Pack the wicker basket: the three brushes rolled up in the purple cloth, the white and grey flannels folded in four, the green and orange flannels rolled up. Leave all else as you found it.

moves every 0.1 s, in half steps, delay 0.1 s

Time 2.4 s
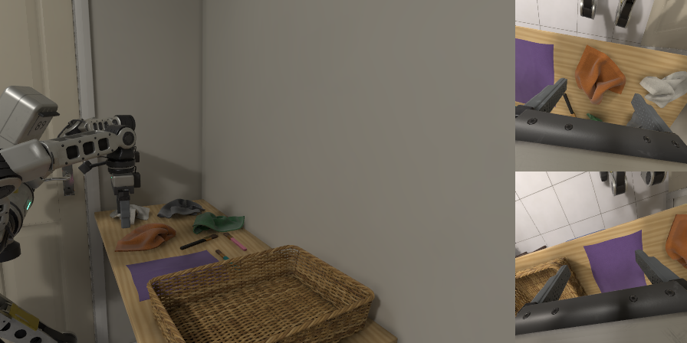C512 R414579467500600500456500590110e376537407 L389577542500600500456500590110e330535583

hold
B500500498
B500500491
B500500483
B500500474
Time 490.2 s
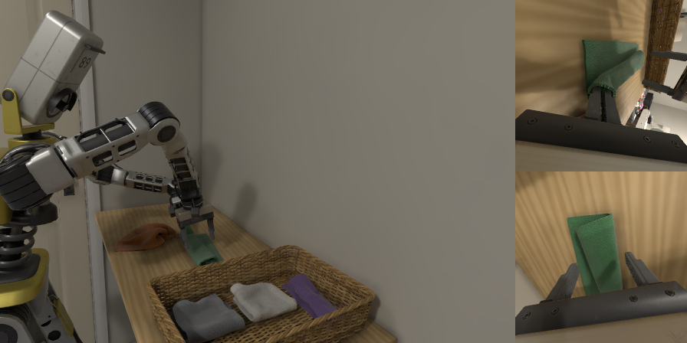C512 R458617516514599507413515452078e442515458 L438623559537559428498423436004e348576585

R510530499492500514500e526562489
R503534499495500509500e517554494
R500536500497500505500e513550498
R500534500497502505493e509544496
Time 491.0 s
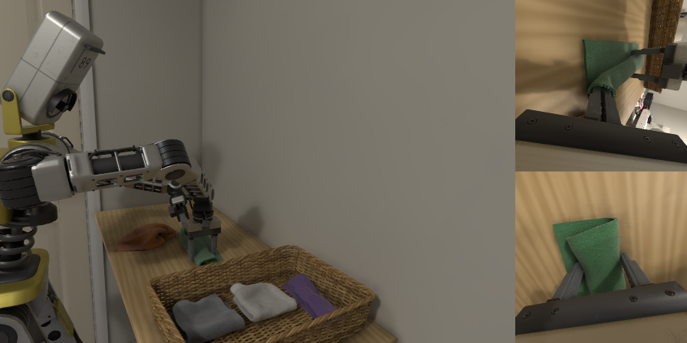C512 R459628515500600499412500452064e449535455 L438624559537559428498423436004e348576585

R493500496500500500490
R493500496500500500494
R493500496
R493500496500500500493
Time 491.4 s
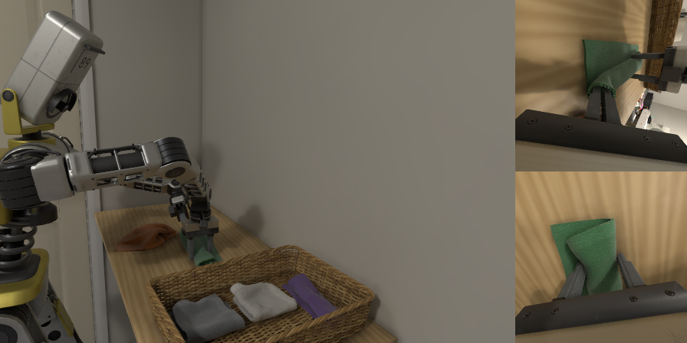C512 R458628515500600499412500452048e449534455 L438623559537559428498423436004e348576585

R493500496
R495500497
R496500498
hold
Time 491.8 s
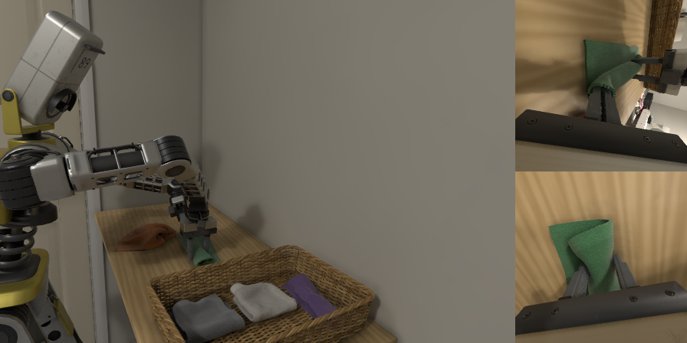C512 R456628514500600499412500452041e449533455 L438623559537559428498423436004e348576585

hold
R500500500500500500503
R502500501500500500527
R505500503
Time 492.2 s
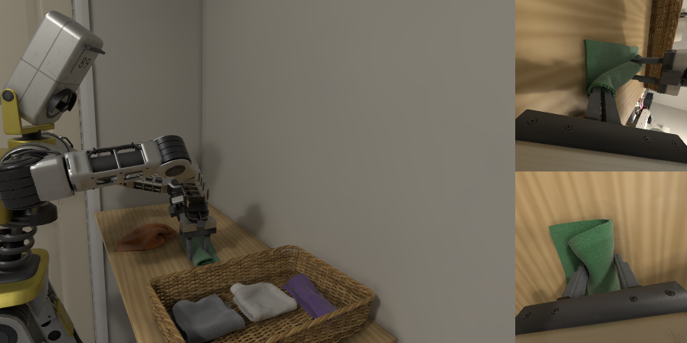C512 R456628514500600499412500452059e449533454 L438623559537559428498423436004e348576585

R509500505
R512500507
R511494504500498500491 L500498500503502499500
R510472494500486500500 L503492499512508495500
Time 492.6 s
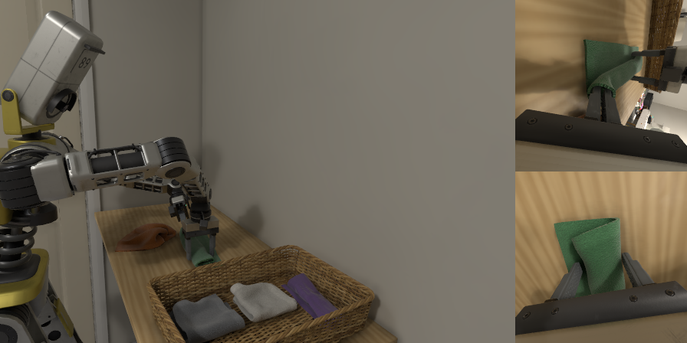C512 R458628515500600499412500452068e449534455 L438623559537559428498423436004e348576585

R507450483502476501500 L506482497521514491500
R505440478502472501500 L506478497526518489500
R506442476502470501471 L506478497526520489500
R506454476504468500500 L506472497522522489500
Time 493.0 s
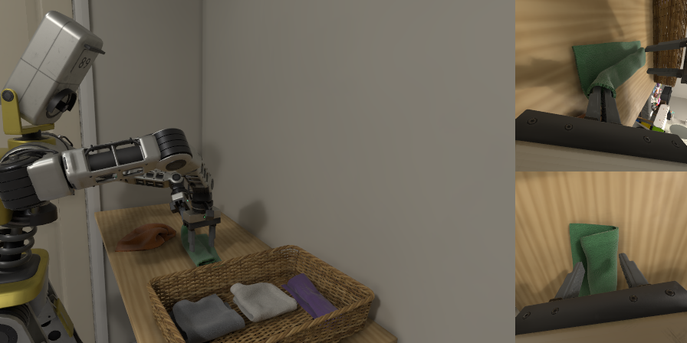C512 R460617511500600500422500437045e451528450 L439620558533567434486434426004e350573586

R507470474507468499500 L507462495520522488500
R507478474509468500500 L507458492518524487500
R506480473511468501500 L507460492517524489500
R506480473512468500500 L507460492517524489500e518474505
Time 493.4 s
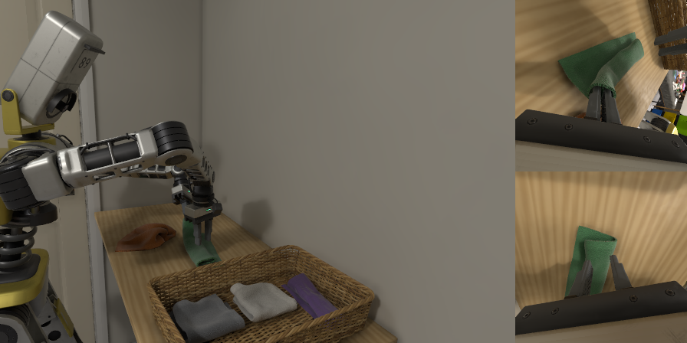C512 R461610506499600506440504420030e453523440 L440612557528574439467448421004e352569587

R506478476509468500500 L507458492517524489500
R506478476509468500500 L507458495517524489500
R507478474509468500500 L507460495517524489500
R506478473511468501500 L507460492519524490500
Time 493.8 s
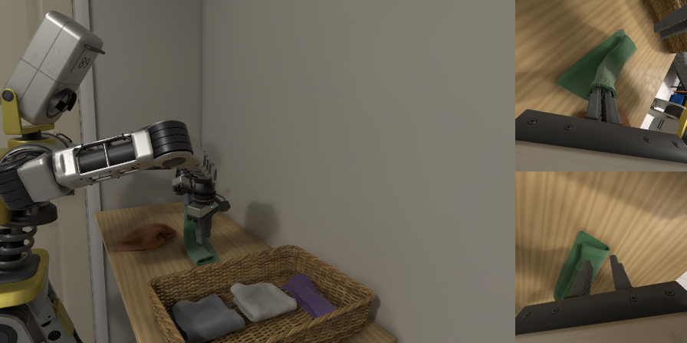C512 R463606500497599513461511409030e455522429 L442603556524580445449462423004e356564588

R506478473511468501500 L507460492520524488500
R506480473510468499500 L507460492518524487500
R507480474510466499500 L507458492517524489500
R507480474509466500500 L507458495517522489500
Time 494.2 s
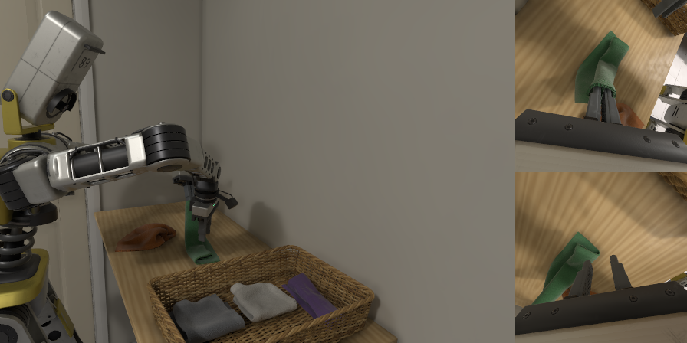C512 R464601494493598520484519403030e456522418 L443594554522585453433478429004e360560588

R505480475509468500500 L508460493517524489500
R503484481511472497500 L504462493515528490500
R503488490515476494500 L501462494510530490500
R502492492514478492500 L503462495510530490500
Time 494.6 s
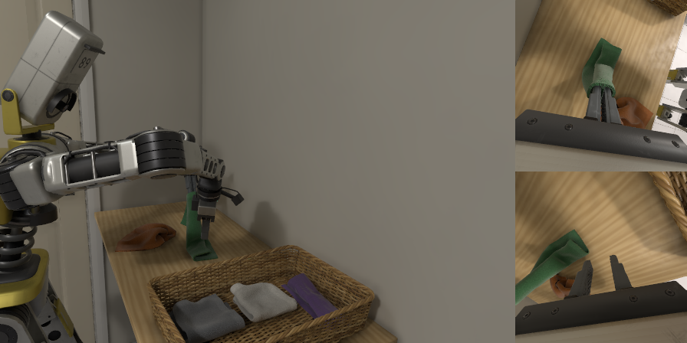C512 R465597490489596526507527404030e456524409 L444585553520589459419491442004e365556587

R502492492514478492500 L504464493510530490500
R502492492514476492500 L501464494510532490500
R502492492513476493500 L501462494510532490500
R502490492513478493500 L501462494510530490500
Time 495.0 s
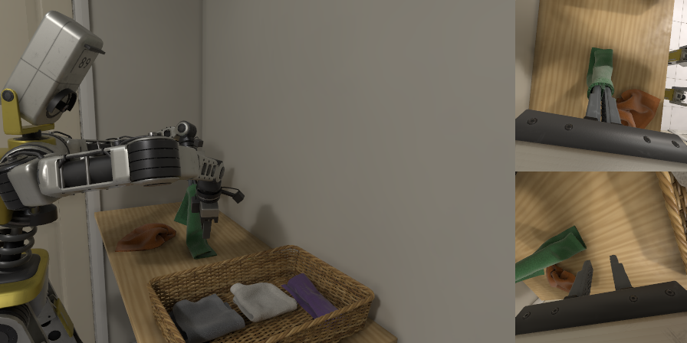C512 R466595488489593534526536410030e455526402 L445577551518591461408502462004e368552586

R502490492516478493500 L503462495510530490500
R502492492514476492500 L503464495510532490500
R502492492514476492500 L501464494510532490500
R502492492514478492500 L501464494510530490500
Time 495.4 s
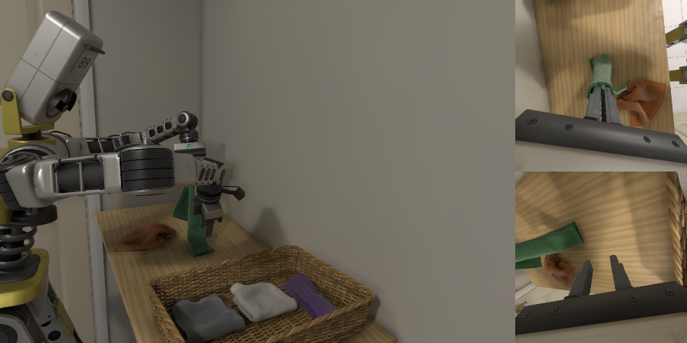C512 R466593486488590542543542420030e454529396 L445569550516592465402511485004e372548585

R502492492514478492500e494510478 L501462494512530491500
R502492492513478493500e495510481 L503462495512532491500
R501492494515478494500e493508480 L503464495510532490500
R502492492516476493500e493512480 L503464495510530490500e510474494
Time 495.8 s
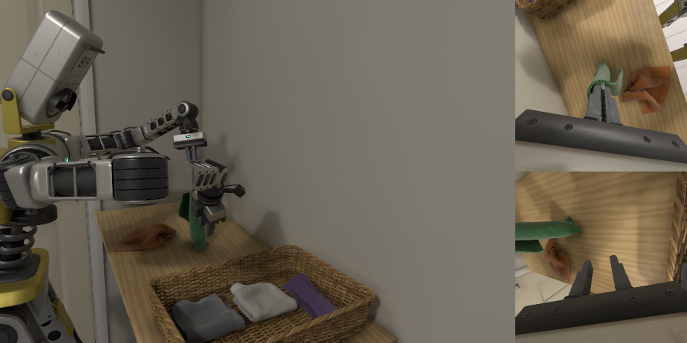C512 R466591485485586549558547434030e453532391 L446561549515594469402519509004e376543583

R502490492514476492500e493516480 L501462494510530490500e504464497
R502490492514478492500 L502462492510532490500e503460495
R502492492514478492500 L501464494510532490500e507466492
R502492492514476492500 L501462494510530490500e504466493
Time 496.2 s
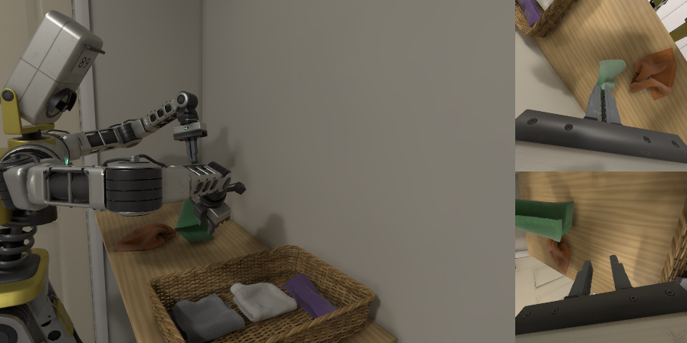C512 R467589483482581555571550451030e451535387 L446553547516595473409524534004e377536581

R502492492514476492500 L501462494511530488500e501464494
R502490492514478492500 L503464495511532488500e502464492
R502492492513478493500 L503464495510532490500e503468490
R502492492516476493500 L501462494510530490500e500468491
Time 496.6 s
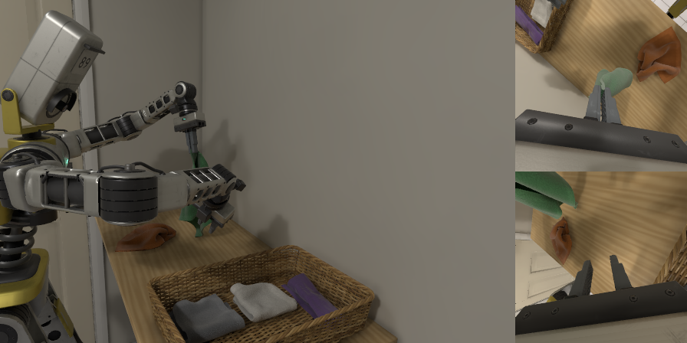C512 R467587481476577560582549469030e450538384 L447544546518596477422528556004e378529580

R500492491516476493500 L501462494510530490500e501468489
R502490492514478492500 L501462494510532490500e502466488
R501492494513480493500 L503466495509530491500e500466488
R500494496507486495500 L502480496507518495500e499478493
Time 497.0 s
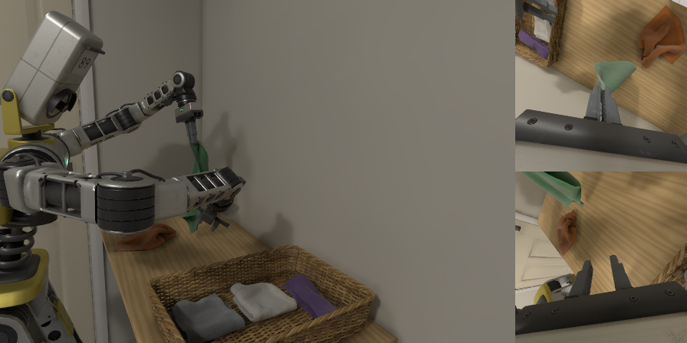C512 R468586480470571563588546489030e449540382 L447536545520596480439528574004e378522577

R501500498
hold
hold
hold
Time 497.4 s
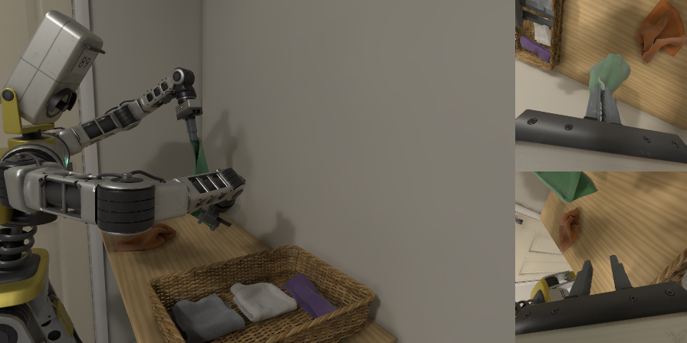C512 R468585479468571563589545494030e450541382 L447535544520596481443527578004e378519577

hold
hold
hold
hold
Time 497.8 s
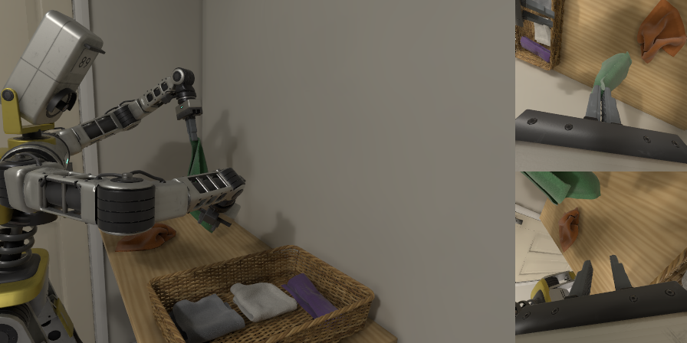C512 R468585479468571563589545494030e449541382 L447535544520596481443527578004e378519577

hold
hold
hold
hold
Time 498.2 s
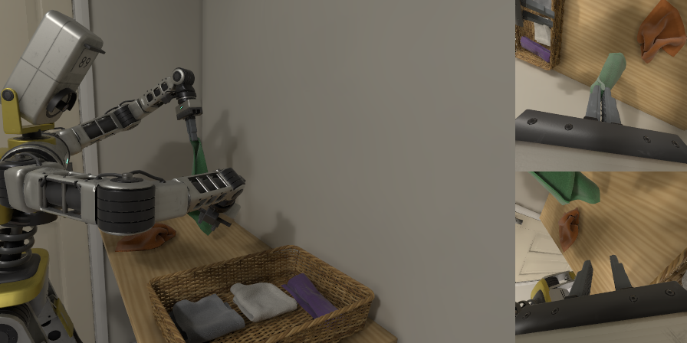C512 R468585479468571563589545494030e450541382 L447535544520596481443527578004e378519577

hold
hold
hold
hold
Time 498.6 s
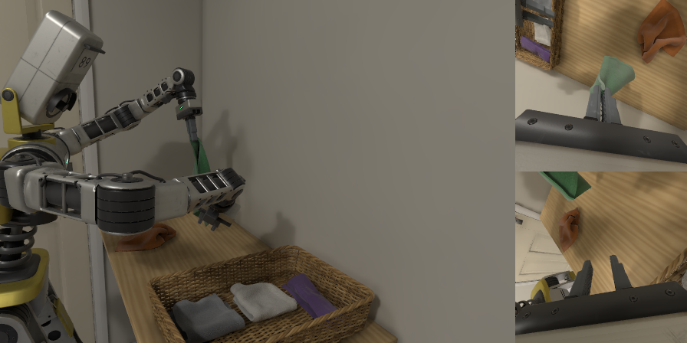C512 R468585479468571563589545494030e450541382 L447535544520596481443527578004e378519577

hold
hold
hold
hold
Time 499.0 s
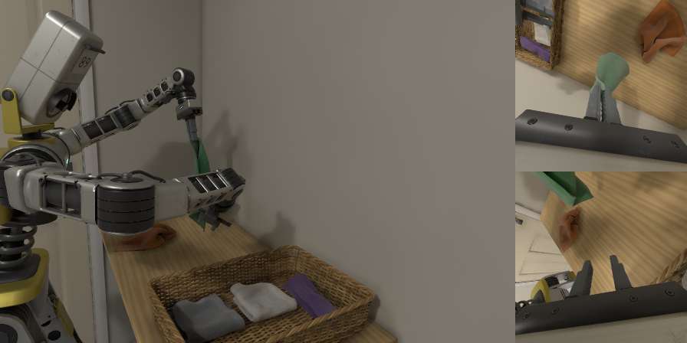C512 R468585479468571563589545494030e450541382 L447535544520596481443527578004e378519577

hold
hold
hold
hold
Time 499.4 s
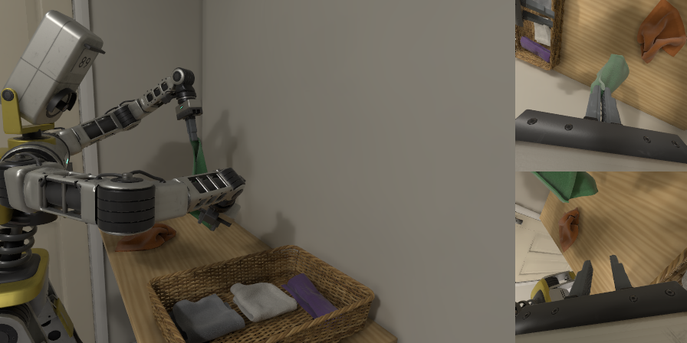C512 R468585479468571563589545494030e450541382 L447535544520596481443527578004e378519577

hold
hold
hold
hold
